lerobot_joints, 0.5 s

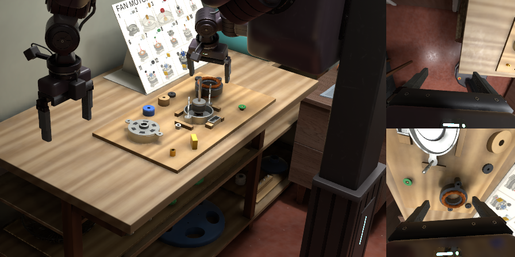R joints 6 19 -5 87 -30 -88 -72, 489 -331 91, 8 -31 -95, 96 26 -1, 106. L joints -38 127 8 115 -46 12 136, 401 369 251, 0 0 -100, 0 -100 0, 110. Torso joints 851. Base. Camera -478 1218 953, 47 -72 -50, -82 -57 6
{"right_j1.pos": 6.2, "right_j2.pos": 18.7, "right_j3.pos": -4.9, "right_j4.pos": 87.0, "right_j5.pos": -29.5, "right_j6.pos": -87.9, "right_j7.pos": -72.1, "right_grip.pos": 96, "left_j1.pos": -38.0, "left_j2.pos": 127.5, "left_j3.pos": 7.7, "left_j4.pos": 115.2, "left_j5.pos": -45.9, "left_j6.pos": 12.1, "left_j7.pos": 135.7, "left_grip.pos": 100, "t1.pos": 850.8, "forward.pos": 0.0, "left.pos": 0.0, "turn_left.pos": 0.0}

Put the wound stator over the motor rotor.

{"right_j1.pos": 7.4, "right_j2.pos": 25.0, "right_j3.pos": -9.9, "right_j4.pos": 84.0, "right_j5.pos": -29.7, "right_j6.pos": -81.1, "right_j7.pos": -73.1, "right_grip.pos": 96, "left_j1.pos": -38.0, "left_j2.pos": 127.5, "left_j3.pos": 7.7, "left_j4.pos": 115.2, "left_j5.pos": -45.9, "left_j6.pos": 12.1, "left_j7.pos": 135.7, "left_grip.pos": 100, "t1.pos": 850.8, "forward.pos": 0.0, "left.pos": 0.0, "turn_left.pos": 0.0}
